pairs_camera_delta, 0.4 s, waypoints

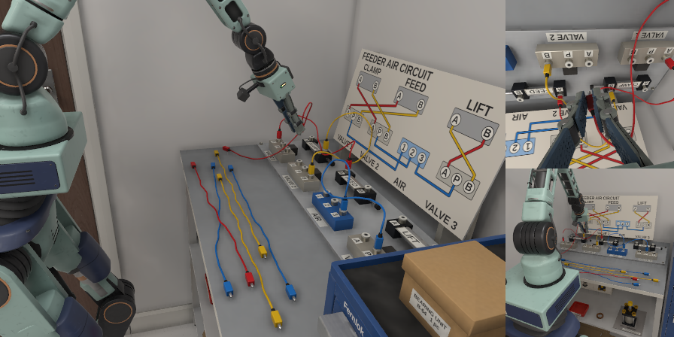R 119 -118 1049, 46 66 59, -50 -36 79, 12. Base. Camera 504, 2 -90 -43

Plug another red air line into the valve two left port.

position x=+2 y=+32 z=+26 rotation rx=+2.2 ry=+4.5 rz=-3.2 grip=-12 | base forward=+0 left=+0 turn_left=+0.0
